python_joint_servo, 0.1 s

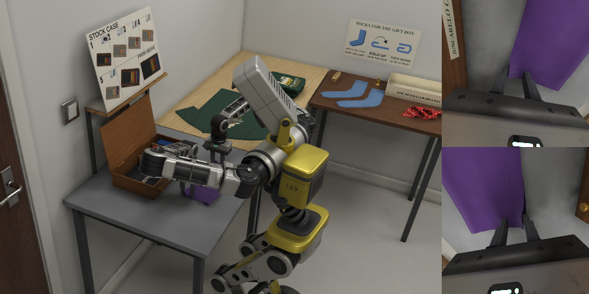R joints 97 35 -108 116 89 -75 -21, 373 -110 19, 0 0 -100, 98 18 0, 32. L joints 106 37 -118 121 92 -68 1, 353 127 18, 0 -1 -100, -98 -18 0, 32. Torso joints 322. Base. Camera -529 1288 1199, 45 -71 -55, -82 -57 6
right.servo_j([1.697, 0.617, -1.883, 2.021, 1.559, -1.315, -0.360])
right.gripper.move(0.032)
left.servo_j([1.849, 0.652, -2.060, 2.119, 1.602, -1.181, 0.011])
left.gripper.move(0.032)
torso.move(0.322)
base.move(0.000, 0.000, 0.000)

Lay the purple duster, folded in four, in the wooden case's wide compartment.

right.servo_j([1.699, 0.618, -1.883, 2.023, 1.559, -1.316, -0.359])
left.servo_j([1.849, 0.655, -2.061, 2.120, 1.601, -1.181, 0.010])
